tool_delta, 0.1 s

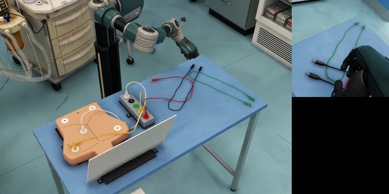R 231 1230 1611, 7 98 20, 84 5 -54, 11, tips 17 28 107, 17 66 108, 6 43 74, -10 41 66, -21 40 60. Base. Camera 1340, -1 69 72, 100 1 0

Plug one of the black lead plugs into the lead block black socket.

R522499553502513492499t500500500i500499501m500500500l500500500
